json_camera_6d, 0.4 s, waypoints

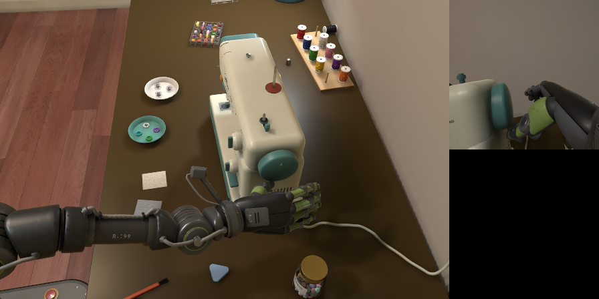R 125 75 775, 51 -28 82, 86 5 -51, 78, tips 17 7 115, 25 100 110, 7 102 114, -11 102 110, -29 98 91. Camera 833, 0 -65 -76
{"arm": {"position": [0.125, 0.075, 0.775], "rotation": [-0.101, -0.959, -0.265, 0.857, 0.052, -0.512], "gripper": 0.078, "thumb": [0.017, 0.007, 0.115], "index": [0.025, 0.100, 0.110], "middle": [0.007, 0.102, 0.114], "ring": [-0.011, 0.102, 0.110], "little": [-0.029, 0.098, 0.091]}}

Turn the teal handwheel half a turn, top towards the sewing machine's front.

{"arm": {"position": [0.119, 0.087, 0.764], "rotation": [-0.098, -0.959, -0.264, 0.857, 0.053, -0.512], "gripper": 0.083, "thumb": [0.016, -0.002, 0.114], "index": [0.025, 0.100, 0.110], "middle": [0.007, 0.102, 0.114], "ring": [-0.011, 0.102, 0.110], "little": [-0.029, 0.098, 0.091]}}
